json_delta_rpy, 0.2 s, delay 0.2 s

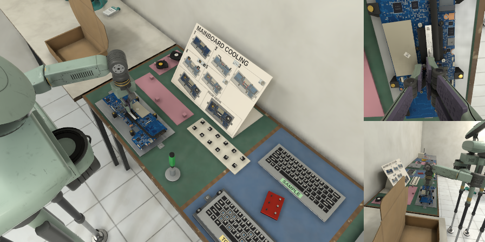R 536 231 54, 0 0 -100, -100 9 0, 5. Base. Camera 227 -493 974, 38 45 -81, 76 -65 0

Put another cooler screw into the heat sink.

{"arm": {"grip": 0.17}}
